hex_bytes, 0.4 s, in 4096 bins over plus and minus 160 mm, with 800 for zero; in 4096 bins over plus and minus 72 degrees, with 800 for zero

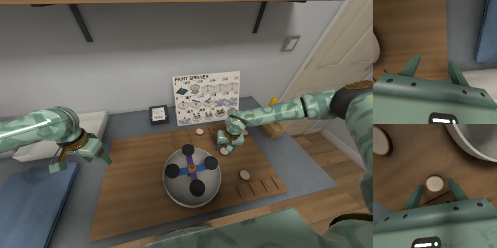R 200 561 341, 0 100 -1, -99 0 14, 64. L -331 437 218, 0 100 1, -99 0 15, 70. Base. Head -12 47. Camera 604, 0 73 68, 100 0 0

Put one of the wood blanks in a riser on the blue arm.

7FB7FF87B8008008006B78008008008008008005DB800800800800800
